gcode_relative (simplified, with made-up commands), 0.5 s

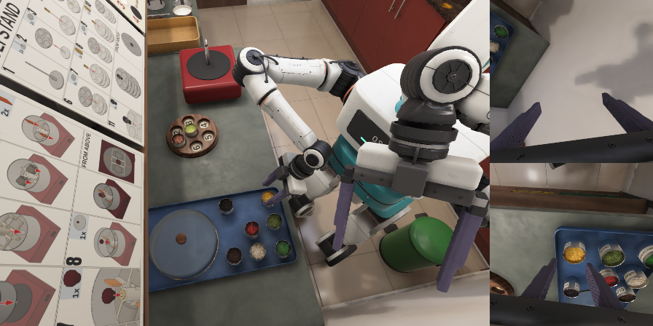R 390 -114 84, 38 -19 -90, 43 90 -1, 60. L 427 190 487, 37 54 -76, -47 81 35, 128. Base. Camera 649 134 884, -27 -42 -86, -86 52 2

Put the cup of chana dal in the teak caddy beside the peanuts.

T1 G91 G1 X-2.1 Y3.9 Z-9.3 A0.3 B0.3 C-0.1 S63.8
